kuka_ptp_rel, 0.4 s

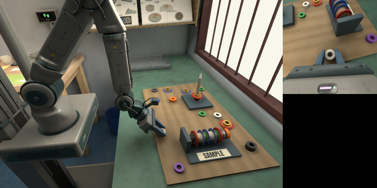R joints -4 35 -11 143 -6 -39 10, 500 -44 34, 64 -7 -76, -11 -99 0, 32. Torso joints 512. Base. Camera 414 -494 521, 1 84 -54, 100 -6 -7

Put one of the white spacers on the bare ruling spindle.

PTP_REL {A1 -4.62, A2 -9.21, A3 0.58, A4 -6.15, A5 2.07, A6 15.44, A7 -1.41}
GRIP(22.1)
